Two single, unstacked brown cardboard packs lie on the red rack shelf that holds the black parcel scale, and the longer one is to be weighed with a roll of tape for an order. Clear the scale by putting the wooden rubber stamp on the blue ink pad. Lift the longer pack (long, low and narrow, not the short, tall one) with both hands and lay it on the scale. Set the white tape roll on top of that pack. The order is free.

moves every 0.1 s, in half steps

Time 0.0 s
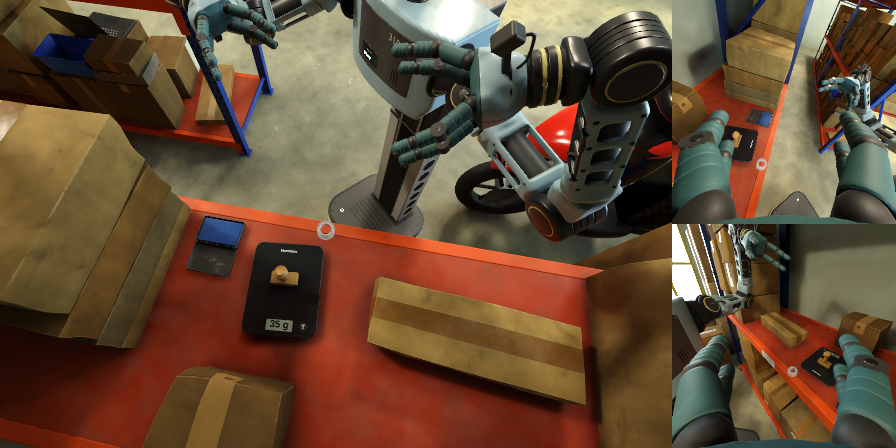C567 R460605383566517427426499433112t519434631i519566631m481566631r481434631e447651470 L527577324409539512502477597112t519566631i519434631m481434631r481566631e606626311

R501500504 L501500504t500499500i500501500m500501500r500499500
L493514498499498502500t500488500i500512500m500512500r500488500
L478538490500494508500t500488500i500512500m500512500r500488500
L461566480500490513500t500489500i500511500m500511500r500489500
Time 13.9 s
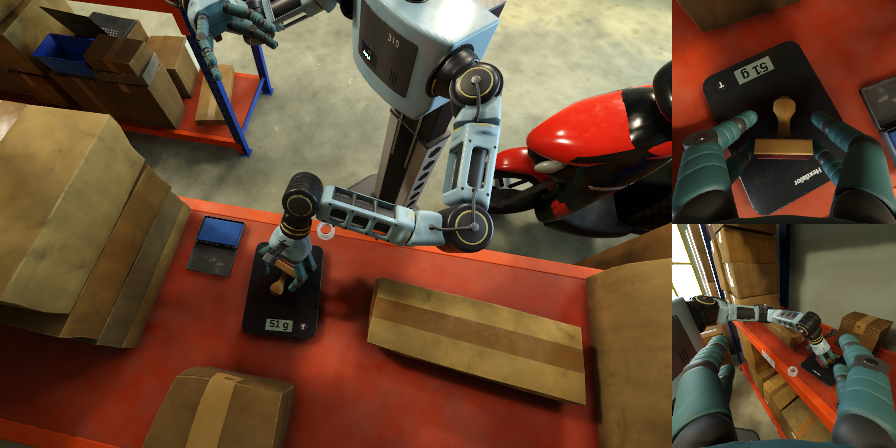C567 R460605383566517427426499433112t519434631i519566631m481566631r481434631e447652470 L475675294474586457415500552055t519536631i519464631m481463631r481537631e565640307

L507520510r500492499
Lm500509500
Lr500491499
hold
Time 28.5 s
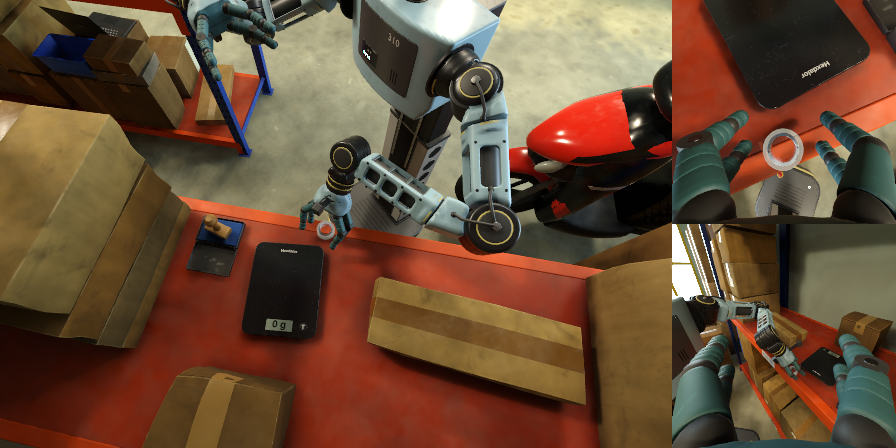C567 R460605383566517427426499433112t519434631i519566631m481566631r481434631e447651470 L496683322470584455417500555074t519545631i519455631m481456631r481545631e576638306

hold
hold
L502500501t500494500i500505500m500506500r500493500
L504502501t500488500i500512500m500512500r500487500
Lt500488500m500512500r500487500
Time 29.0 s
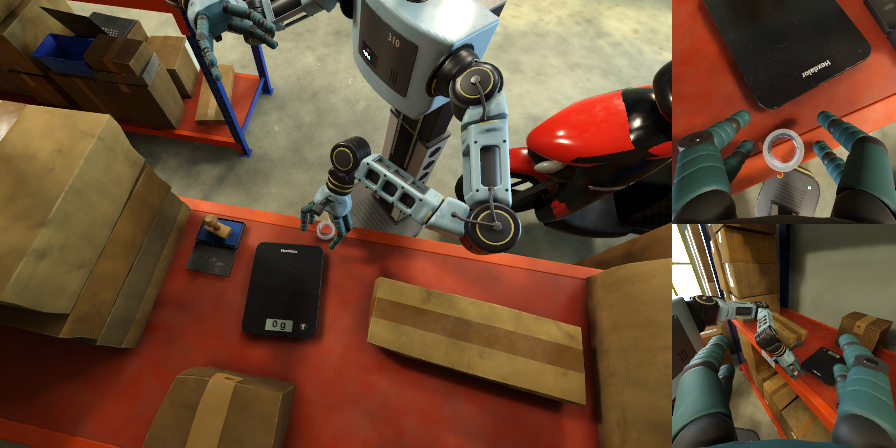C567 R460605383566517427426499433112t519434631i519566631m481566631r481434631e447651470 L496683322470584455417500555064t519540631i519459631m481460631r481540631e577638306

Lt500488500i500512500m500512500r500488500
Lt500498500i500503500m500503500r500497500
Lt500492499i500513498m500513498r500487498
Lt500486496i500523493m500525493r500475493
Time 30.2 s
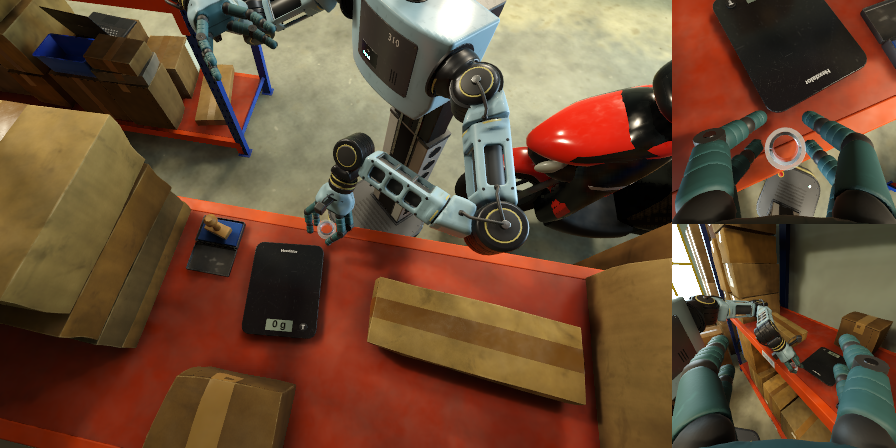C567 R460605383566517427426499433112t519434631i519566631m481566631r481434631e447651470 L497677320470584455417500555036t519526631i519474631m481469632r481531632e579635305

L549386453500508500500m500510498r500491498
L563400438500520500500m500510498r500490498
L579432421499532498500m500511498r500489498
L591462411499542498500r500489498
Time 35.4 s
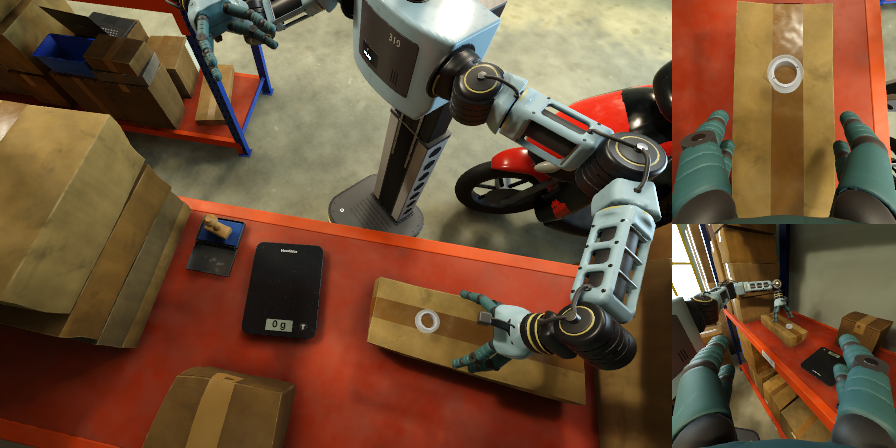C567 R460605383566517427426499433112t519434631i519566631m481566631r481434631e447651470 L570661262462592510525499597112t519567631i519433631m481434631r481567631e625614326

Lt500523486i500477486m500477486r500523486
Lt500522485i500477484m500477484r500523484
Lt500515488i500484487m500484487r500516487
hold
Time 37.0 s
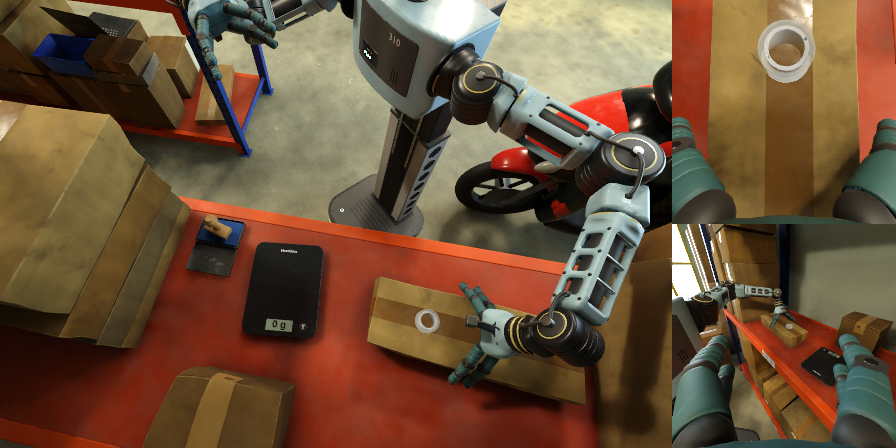C567 R460605383566517427426499433112t519434631i519566631m481566631r481434631e447651470 L570675263463592509525500597112t519594613i519406613m481406613r481596611e625615325

L501504502m500497497r500498501
hold
Lr500497502
Lt500494504i500506504m500501500
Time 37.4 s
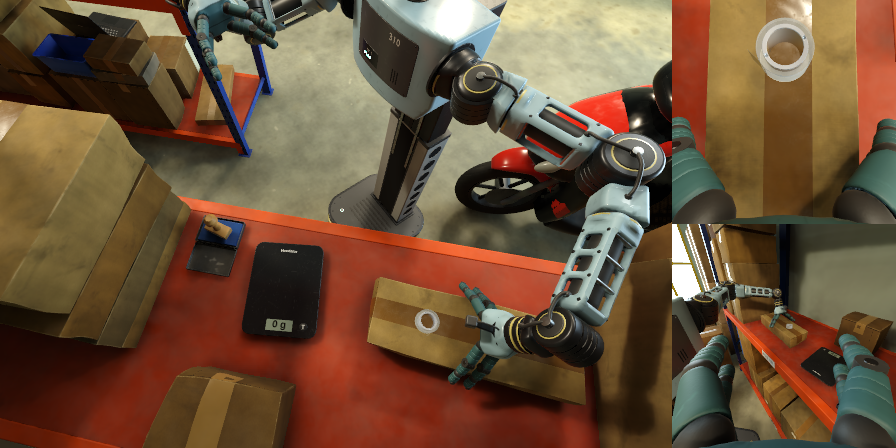C567 R460605383566517427426499433112t519434631i519566631m481566631r481434631e447651470 L570675263463592510525500597112t519593614i519406613m481405612r481593614e625615325

Lr500501499
Lt500494504i500506504r500501499
Lt500499500i500501500m500501501r500499501
Lt500497502i500505504m500506505r500492507
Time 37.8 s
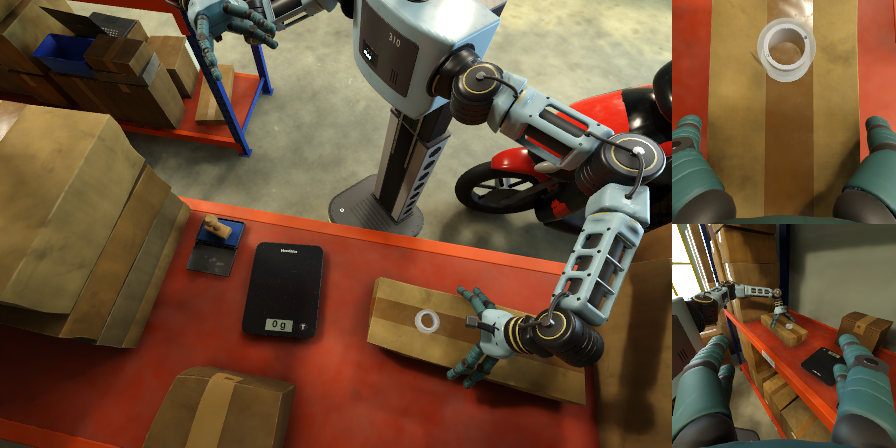C567 R460605383566517427426499433112t519434631i519566631m481566631r481434631e447651470 L570675262463592509525500597112t519586619i519414619m481407614r481595612e625615325

hold
Lm500508506
hold
hold
Lm500506505
Li500501501
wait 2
L493502512500498500500
L484502525
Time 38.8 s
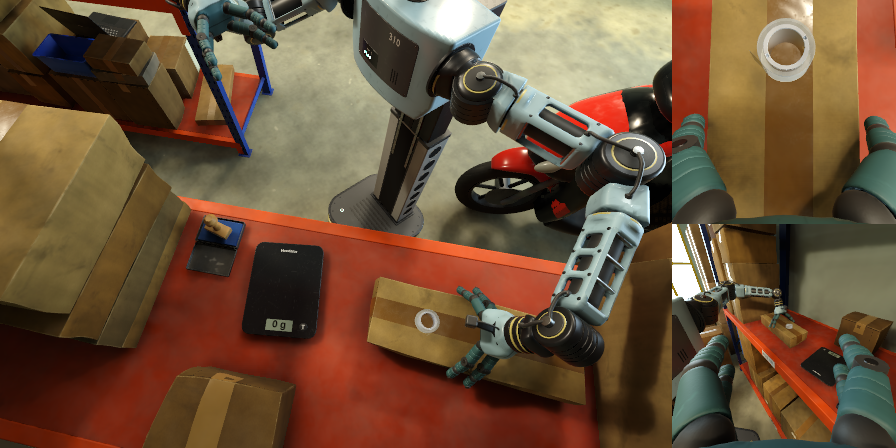C567 R460605383566517427426499433112t519434631i519566631m481566631r481434631e447651470 L570675263463592509525500597112t519585619i519415621m481407614r481594613e625615326

L471502544e515502516
L460502557500496500500m500508506
L451502568
L450502573501496502500
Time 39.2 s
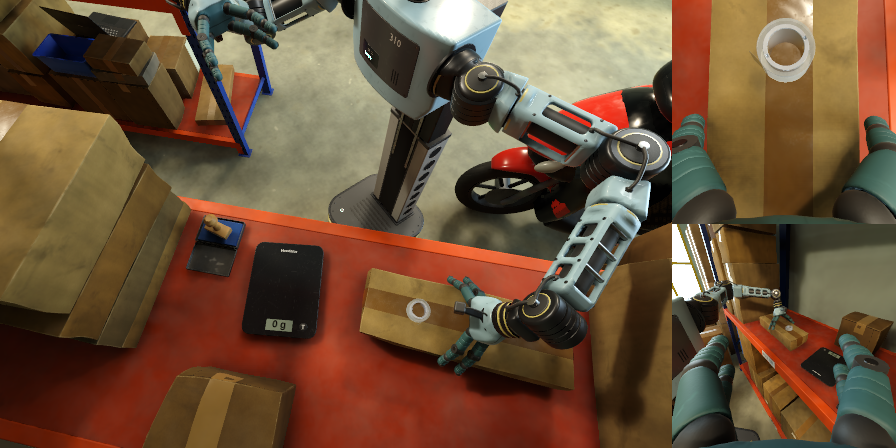C567 R460605383566517427426499433112t519434631i519566631m481566631r481434631e447651470 L565675269463593508523501597112t519585619i519415620m481408615r481594613e628614329

L449502575501496502500
L451504575501496502500m500506505
L449504575501496502500
L449504575502496501500
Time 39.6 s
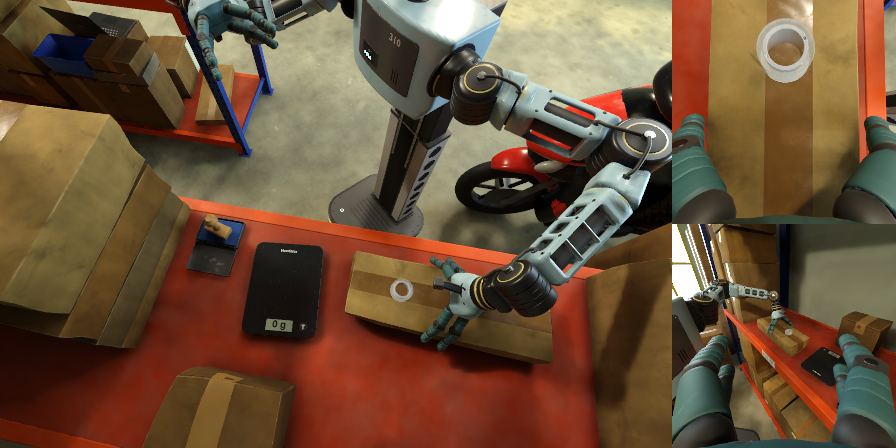C567 R460605383566517427426499433112t519434631i519566631m481566631r481434631e447651470 L557675280463592507521501598112t519585619i519415621m481407614r481594613e630613332

L451504575502496501500m500508506
L454502570501496502500
L459504560501496502500m500508507
L468504547
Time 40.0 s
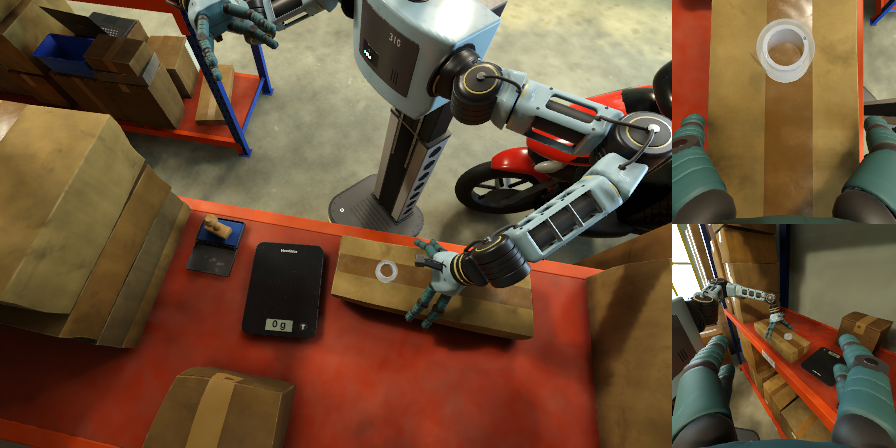C567 R460605383566517427426499433112t519434631i519566631m481566631r481434631e447651470 L550675291462592506519501598112t519585619i519415620m481408614r481594613e631611333

L480504531i500501500
Lm500510508r500493506
Lt500499501i500502501
Lm500511509
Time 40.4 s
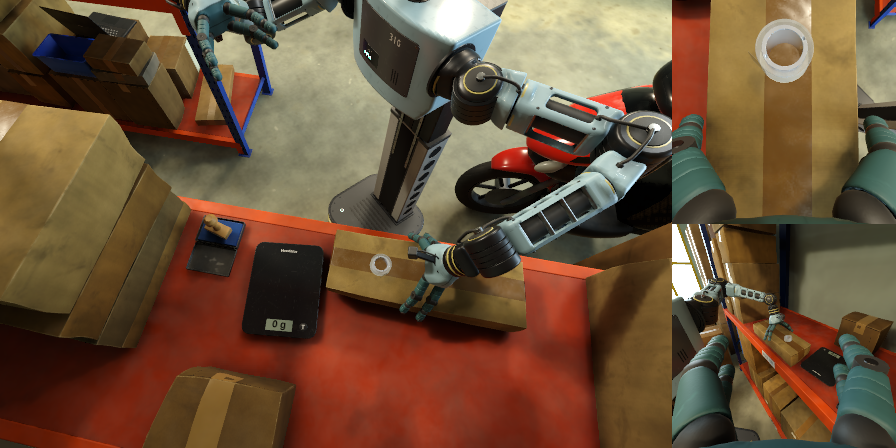C567 R460605383566517427426499433112t519434631i519566631m481566631r481434631e447651470 L548675294462592507518500598112t519585620i519415620m481406613r481593614e631611333

Lr500494505
Lm500511509
Re496492509 Lm500512509r500495504
Re490476530
Re485460548
R503502503t500504500i500496500m500496500r500504500e486456552 L498502507t500500501m500509507r500497503
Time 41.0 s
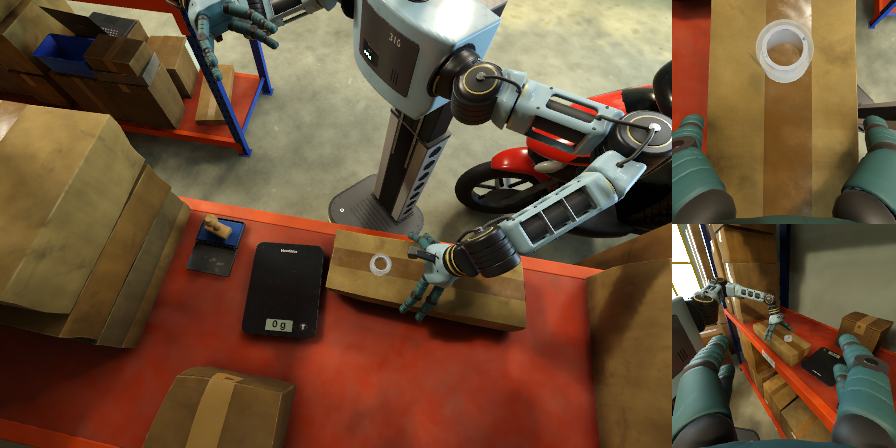C567 R460605383566517427426499433112t519434631i519566631m481566631r481434631e445649474 L548675294462592507518500598112t519585620i519415620m481408614r481593614e631611333

R521514492t500505500i500495500m500495500r500505500e494480531 L498494507t500499500i500501500m500503502r500499501
R543530477499500502500t500505500 L498480507t500501499i500499499m500498498r500501499
R572550460497500505500t500504500i500496500m500496500r500504500 L499458504t500503498i500496497
R594560450t500504500i500496500m500496500r500504500 L501436502t500506497i500493496e503506503
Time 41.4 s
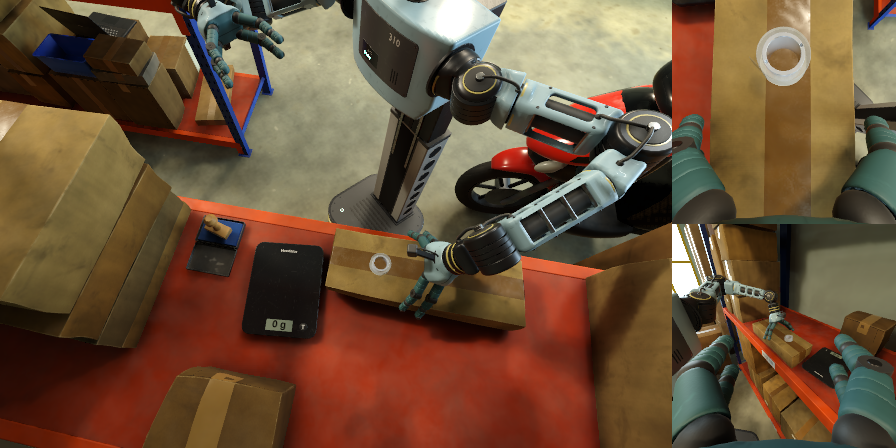C567 R466609379566517427426498433104t519440631i519560631m481560631r481440631e445647477 L547672294462592507518500598112t519586619i519414619m481408615r481594613e631611334

R607570444497502505500t500504500i500496500m500496500r500504500 L503426495502500499500t500507495i500492495
R612572442498502507500t500504500i500496500m500496500r500504500 L503426489504502499500t500505495i500494495
R612574440498502507500t500504500i500496500m500496500r500504500 L507442479510504499500t500503497
R610574441498502507500t500504500i500496500m500496500r500504500 L509460474518508499500t500502498
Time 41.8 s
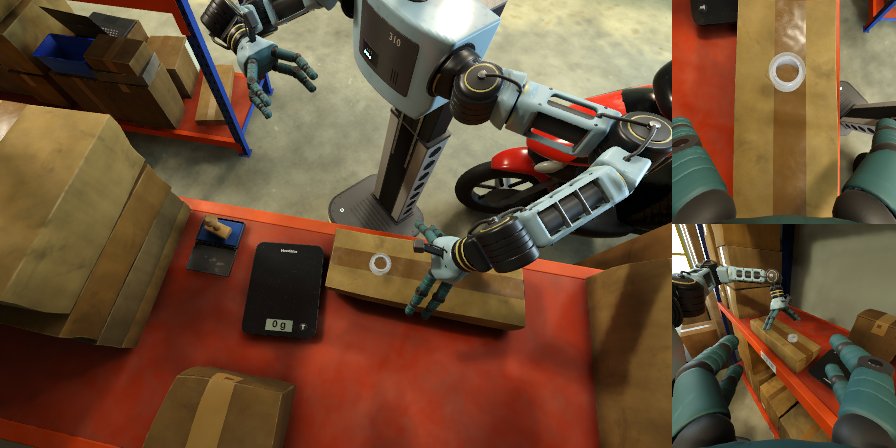C567 R483620369564519426425494434094t519445631i519555632m481555632r481445632e447653474 L548661293462592509519498598112t519593614i519406614m481408614r481594613e631612333

R610574441497500505500t500504500i500496500m500496500r500504500 L516478475525512499500
R612574440497500505500t500504500i500496500m500496500r500504500 L518488476529514498500
R612574440498500507500t500504500i500496500m500496500r500504500 L521494477529514498500
R612574442498502507500t500504500i500496500m500496500r500504500 L521494477528512496500
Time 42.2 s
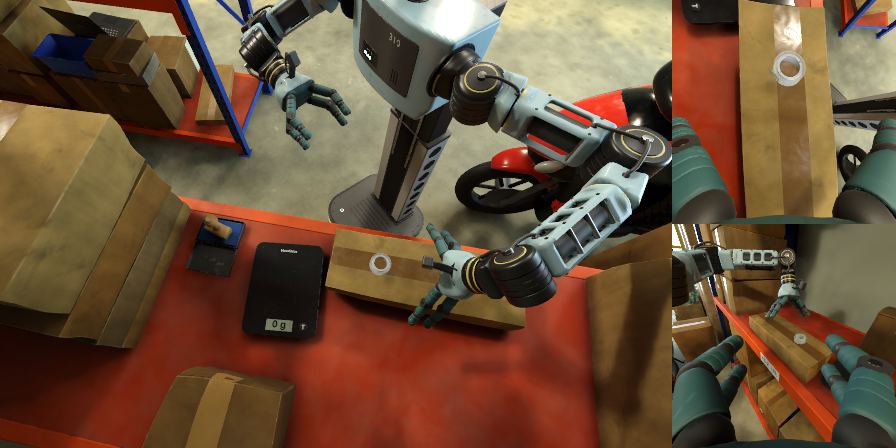C567 R500632359564520426425491434084t519450631i519551631m481551631r481449631e450658466 L550658288464590525526483595112t519594613i519406613m481408614r481594613e626613327

R612572442498502507500t500504500i500496500m500496500r500504500 L519496480526512497500
R610572441498502507500t500504500i500496500m500496500r500504500 L517496480524510497500
R610574441498502507500t500504500i500496500m500496500r500504500 L514496485518510499500
R610574441498502507500t500504500i500496500m500496500r500504500 L511496488514508498500
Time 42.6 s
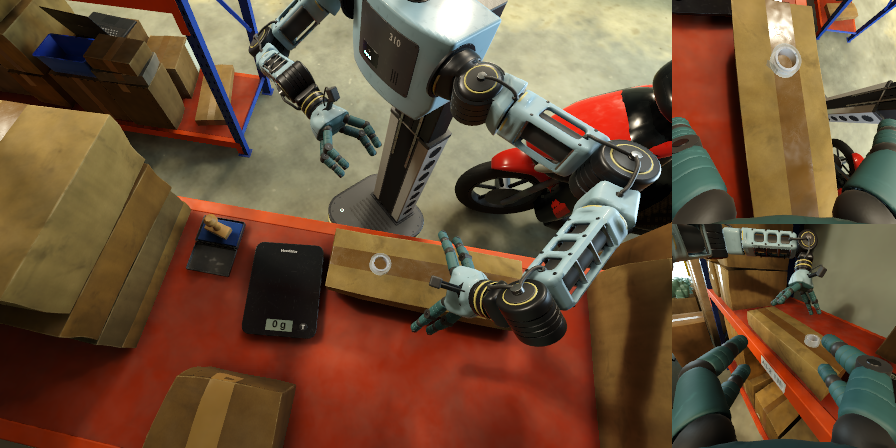C567 R518644349562521425425488435075t519455631i519547631m481547631r481453631e456663455 L553658285467586540531470590112t519594613i519406613m481408614r481594613e621615322

R612574440498502507500t500504500i500496500m500496500r500504500 L509498495
R612574440498502507500t500504500i500496500m500496500r500504500 L504498501504502499500
R612574440498502507500t500504500i500496500m500496500r500504500
R612574440498502507500t500505500i500496500m500496500r500504500
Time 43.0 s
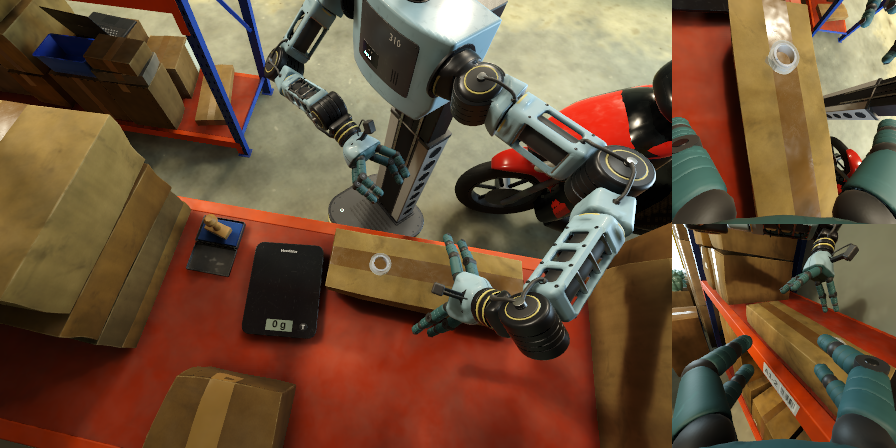C567 R536657338561522424425485435066t519460631i519542631m481542631r481458631e467669444 L554657284469584544533466588112t519594613i519406613m481408614r481594613e619616320

R610574441498502507500t500505500i500496500m500496500r500504500
R608572442498502507500t500505500i500496500m500496500r500504500e584514438
R595564447t500505500i500496500m500496500r500504500e571506444
R578552459499502504500t500505500i500495500m500495500r500505500
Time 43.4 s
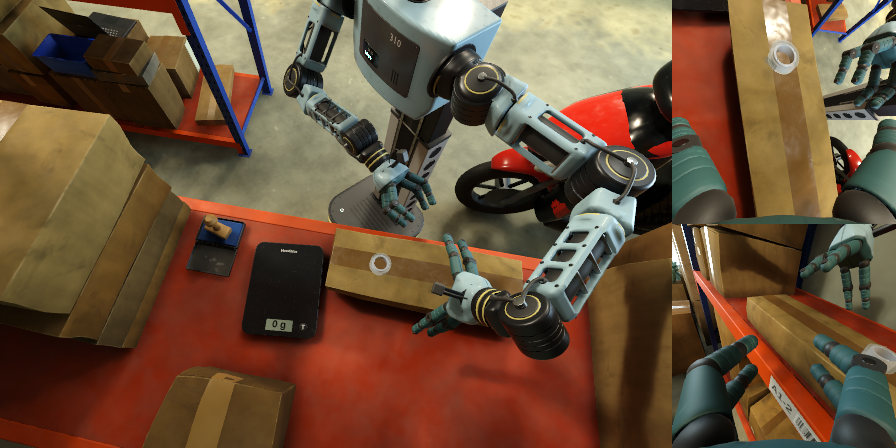C567 R553668328560523424426482436056t519466631i519538631m481538631r481462631e481673434 L554657284469584544533466588112t519594613i519406613m481408614r481594613e619616320

R549534475499500504500t500505500i500495500m500495500r500505500
Rt500505500i500495500m500495500r500505500
Rt500505500i500495500m500495500r500505500
Rt500506500i500495500m500495500r500505500
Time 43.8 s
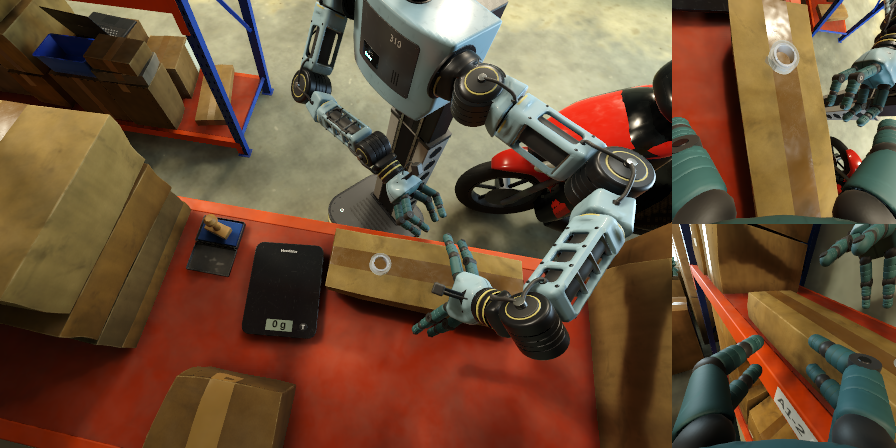C567 R559673325560524423426480436044t519472631i519533631m481533631r481467631e485673431 L554657284469584544533466588112t519594613i519406613m481408614r481594613e619616320

Rt500506500i500495500m500495500r500505500
Rt500506500i500494500m500494500r500506500
Rt500506500i500494500m500494500r500506500
Rt500506500i500494500m500494500r500506500
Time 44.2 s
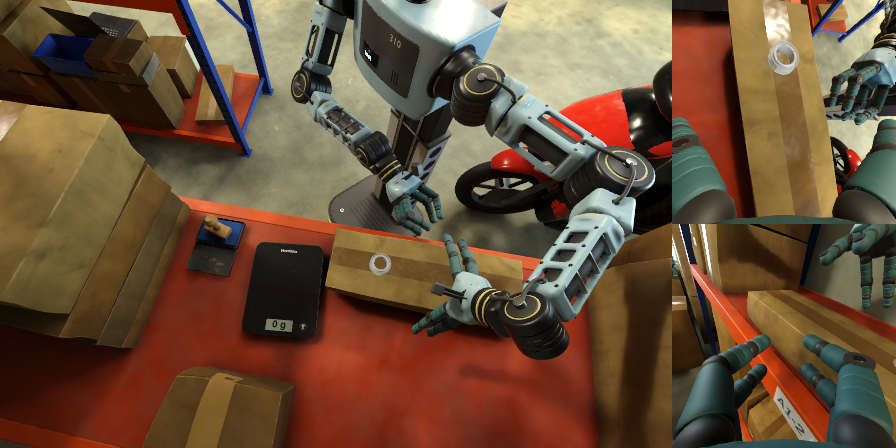C567 R559673325560524423426480436031t519480631i519527632m481527632r481473632e485673431 L554657284469584544533466588112t519594613i519406613m481408614r481594613e619616320

R501498504t500506500i500494500m500494500r500506500
Rt500506500i500494500m500494500r500506500
Rt500506500i500494500m500494500r500506500
R501498504t500505500i500494500m500494500r500506500
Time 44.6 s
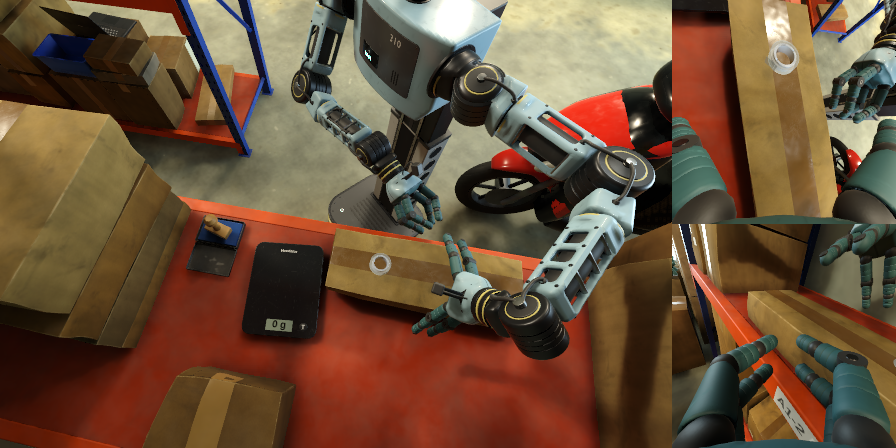C567 R559673325560524423426480436017t519487631i519520632m481520632r481480632e486673431 L554657284469584544533466588112t519594613i519406613m481408614r481594613e619616320

Ri500494500m500494500r500506500
Ri500494500m500494500r500506500
Ri500494500m500494500r500506500
Rt500503498i500495498m500495498r500505498 Lt500500501i500501500m500499499r500500501
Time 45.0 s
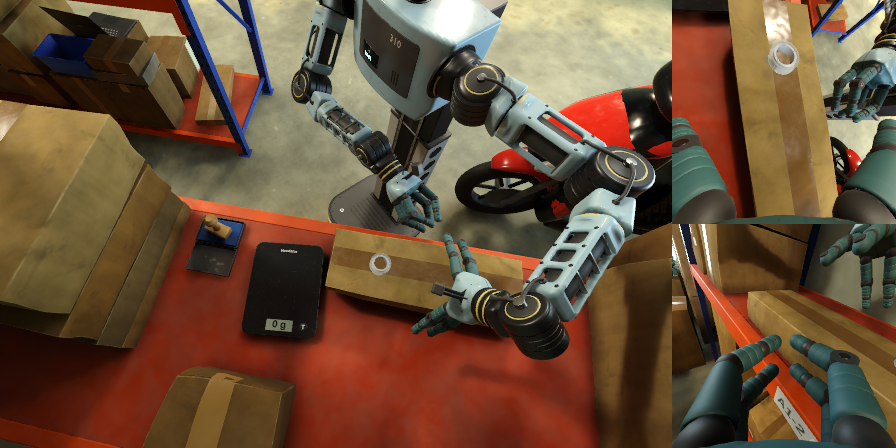C567 R560673325560524423426480436007t519490631i519513632m481513632r481487632e486673431 L554657284469584544533466588112t519594613i519406613m481408614r481594613e619616320

Ri500495498m500495498r500505498 Lt500494505i500507505m500505504r500494505
Rt500503499i500496498m500496498r500504498 Lt500483512i500516512m500515511r500484512
Lt500476515i500523515m500523515r500476515
Lt500479512i500522513m500522513r500478513
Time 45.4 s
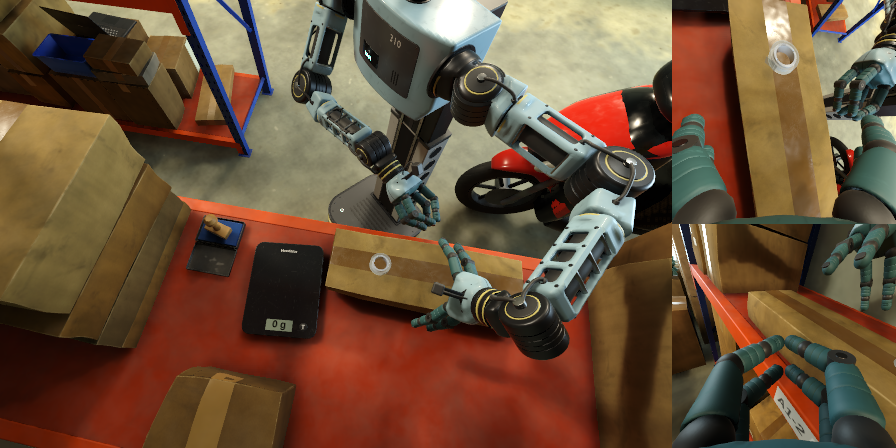C567 R560673325560524423426480436000t519493630i519508630m481508630r481492630e486673431 L554657284469584544533466588112t519579624i519419623m481419623r481581623e619616320

hold
hold
hold
hold
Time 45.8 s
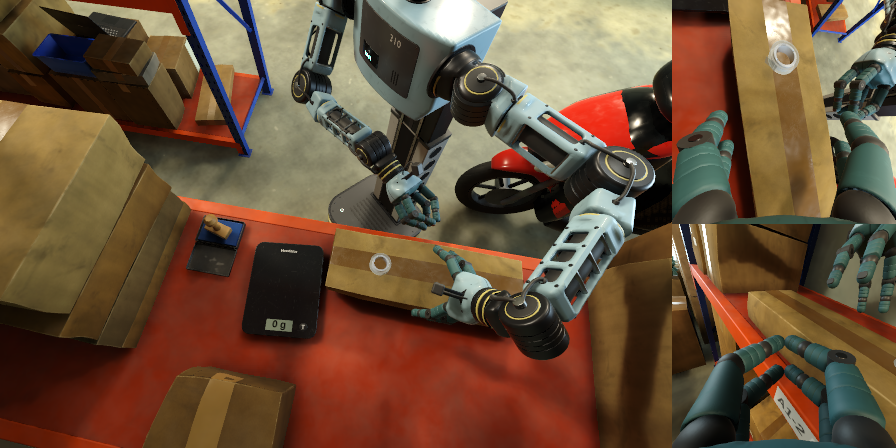C567 R560673325560524423426480436000t519493630i519508630m481508629r481492629e486673431 L554657284469584544533466588112t519567631i519433631m481434631r481567631e619616320

R497514488t500497501i500502502m500502502r500498502 L501528504
R493528475 L499558504
R489534464i500501501 L500576508
R491530461499502498500 L501574512
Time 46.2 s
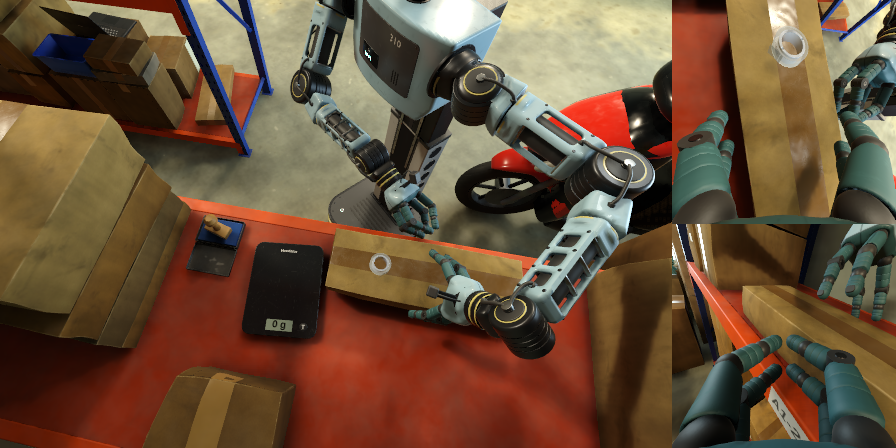C567 R558677321560524424426480436003t519491631i519510631m481510631r481490631e485671429 L554666284469584544533466588112t519566631i519433631m481434631r481567631e619616320

R490520465e497470470 L504550522
R495508474e495468470 L506526527
R495502483e492468473 L506508529
R497498488e493472477 L505500526
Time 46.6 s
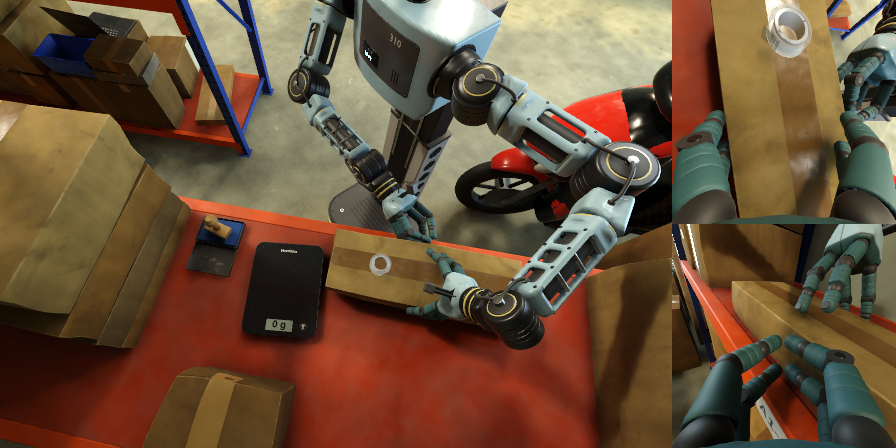C567 R557678316559523423425481436001t519490631i519508630m481507630r481490631e485667424 L555671288469584543533467589112t519566631i519431630m481431630r481567631e621615322

R498498492i500502501e495480483 L504498520
Ri500504502m500504501e499488488 L502498514502500501500i500505502m500505502
Ri500506502m500506502 Li500509504m500508504
Ri500507503m500507502 Li500511505m500511505
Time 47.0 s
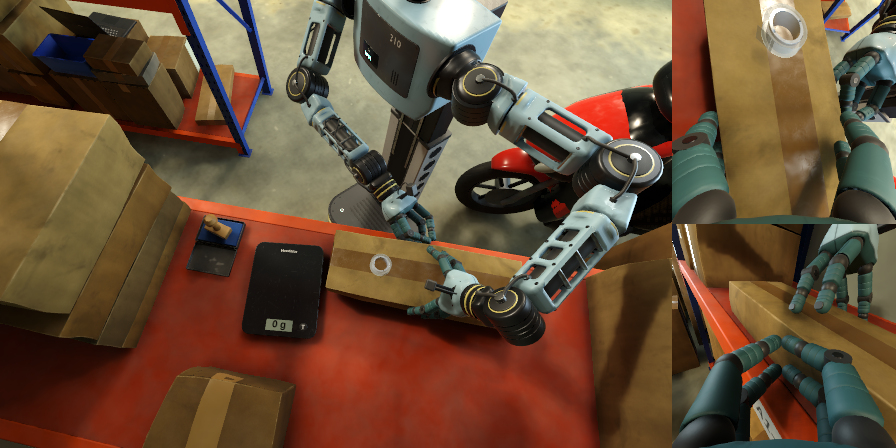C567 R557678315559523423425480437000t519490631i519505629m481505629r481490631e484665423 L555671288468584543532467589112t519566631i519426627m481426627r481567631e622615323

Ri500508503m500508503 Li500513505m500513505
Ri500509503m500509503 Li500514506m500515506
R502498499i500510504m500510503 Li500516506m500516506
R501490498i500511504m500511503 L500488513i500517506m500517506
R501476498i500512504m500512504 L500476515i500518507m500518507
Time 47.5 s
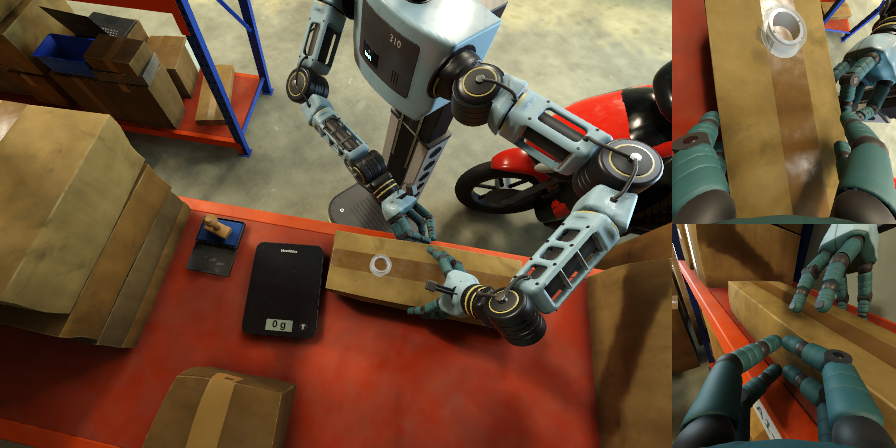C567 R557678315559523423425481437000t519490631i519505629m481506629r481490631e484666423 L555670288468584543532467589112t519566631i519428628m481428628r481567631e622615323

R501460498i500513504 L500460515i500519507m500519507
R501446498i500514505m500513504 L500450515i500520507m500520507
R501446498i500515505 L500448515i500521507m500521507
R503452497i500516505m500514504 L500456515i500522507m500522507
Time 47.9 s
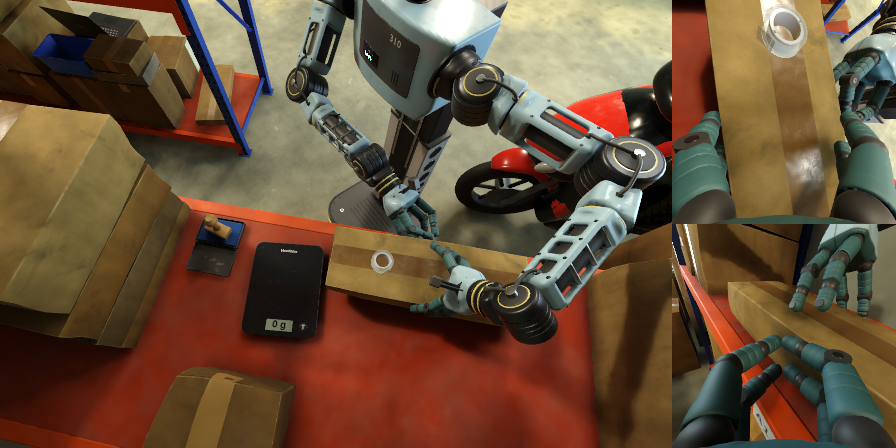C567 R557671315559523423425481437000t519490631i519505629m481506630r481490631e483665423 L555663288467584543532467589112t519566631i519429629m481429629r481567631e623614324

R501466496i500517505m500515504 L500470515i500523508m500523508
Ri500518505m500516504 Li500524508m500524508
Ri500519506m500516505 Li500524508m500524508
Ri500520506m500517505 Li500525507m500525507
Ri500521506m500518505 L500498515i500526507m500525507
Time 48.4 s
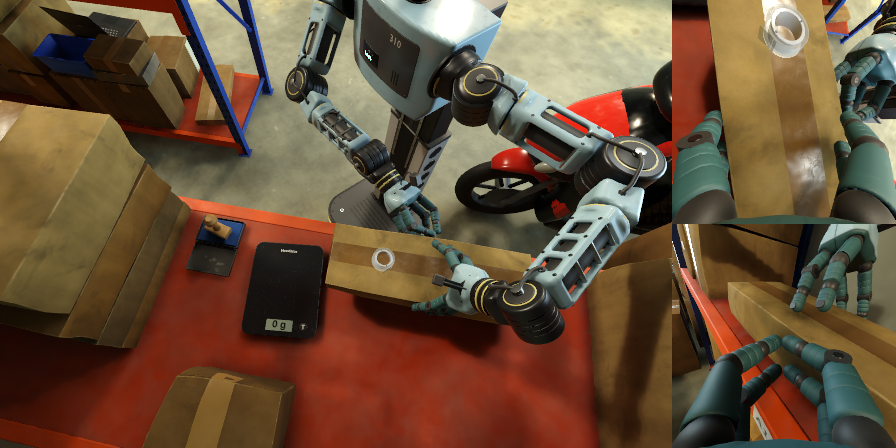C567 R557668316559523423425481437000t519490631i519506629m481507629r481490631e483664423 L555661288467584542531468589112t519566631i519431630m481431630r481567631e623614324

Ri500522506 Lm500526507
R492496494501498502500i500523506m500519506 L492498515i500526507m500526507
R475496493501496502500i500524506m500520506 L475498514504502499500i500527507m500526507
R446496493i500525506m500521506 L449498511504498499500m500527507
R414494490498496501500i500525506 L419498509504496499500i500528507
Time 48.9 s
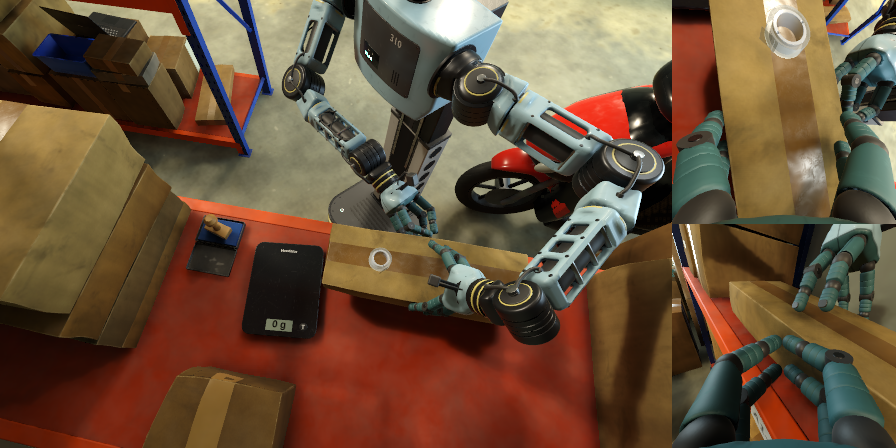C567 R554668316560524424426480436000t519490631i519507630m481508630r481490631e480662423 L552660288467584542531467589112t519566631i519432630m481432630r481567631e621615322

R388494489496498501500i500525506m500521506 L396496509504494499500m500528507
R373494487494502500500i500526506m500521505 L382496509504492499500
R367492487m500522505 L376496509502492499500i500527506
R365492487494506500500i500526506 L376496509502492499500m500528506
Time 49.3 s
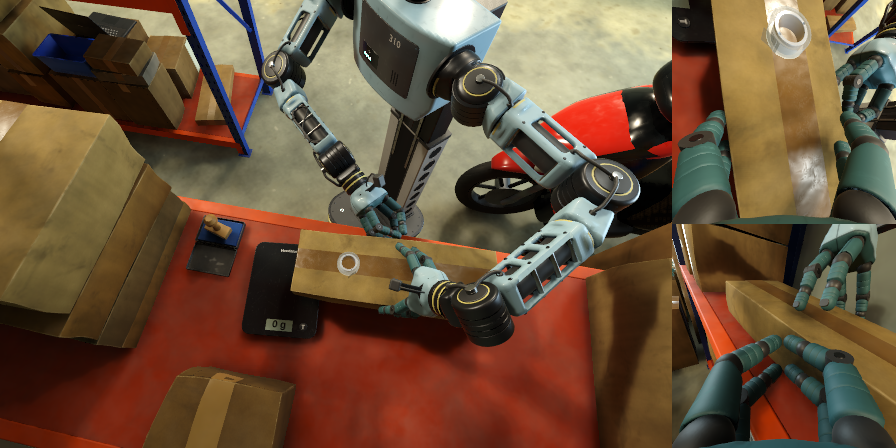C567 R535668315560522423426479436001t519490631i519508630m481508631r481490631e468655426 L535660286465585540526467591112t519566631i519433631m481433631r481567631e612618315

R368492488494506502500i500527506m500522505 L374496512502492501500i500528506
R370494490494508502500m500522505 L375496513504492501500
R370496490494508502500i500528505m500522505 L373496516504494501500e404522463
R370496490494510500500m500522505 L371498516504494501500i500527506
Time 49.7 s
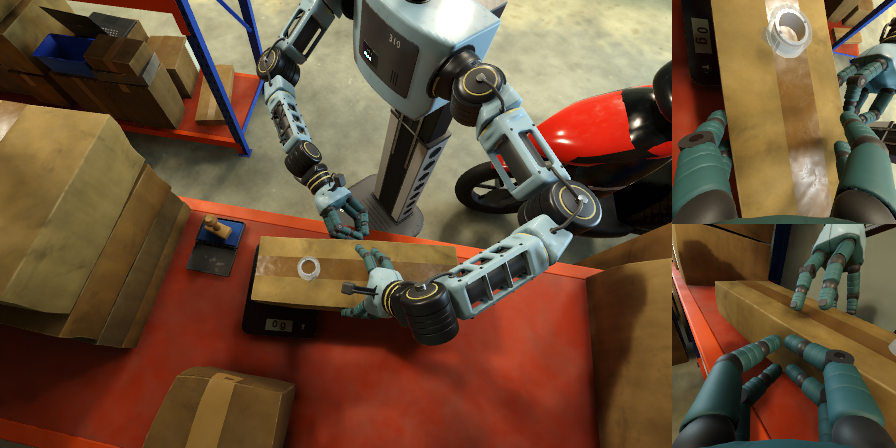C567 R514668314558521421424477439002t519490631i519508630m481509631r481490631e464658433 L515660285463585538520467592112t519566631i519434631m481434631r481567631e598623308

R371498492492510500500i500528505 L370498519502496501500
R374498495494512500500m500522505 L371498521
R374500497494512500500m500522505e498502507 L373500522502498501500
R379502498494514500500i500528506e496496501 L376502524
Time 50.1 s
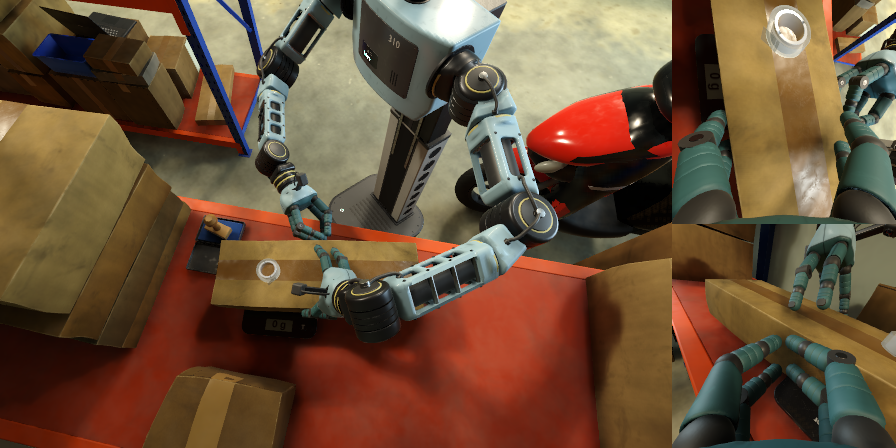C567 R493668314553518417421475444003t519490631i519510630m481510631r481490631e463661437 L494660285462585537518467593112t519566631i519434631m481434631r481567631e581625304

R393508498e503496495 L390510524
R422520496e511500486 L417522522502500501500
R452528493 L446530522
R479530492 L475532520
